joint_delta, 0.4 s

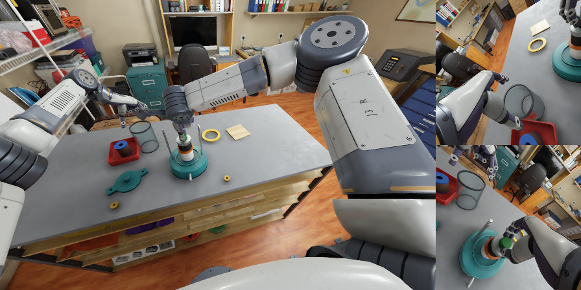R joints 115 15 -117 99 72 -64 93, 583 0 185, 1 1 -100, 100 -4 1, 23, tips 16 29 124, 24 67 125, 7 67 125, -10 43 56, -22 42 51. L joints 87 22 -75 35 104 -69 -47, 754 195 180, 0 0 -100, -57 82 0, 96, tips 15 12 123, 24 -106 124, 6 -107 125, -10 -40 66, -21 -39 60. Torso joints 674. Base. Camera 126 -21 568, 68 -18 -71, -26 -97 0

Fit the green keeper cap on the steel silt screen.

R476495489495479509512484t505537484i497480493m499482492r500500500l500500500 L501485502469503495484500t500500501i500499500m500499500r500500499l499500499 T499
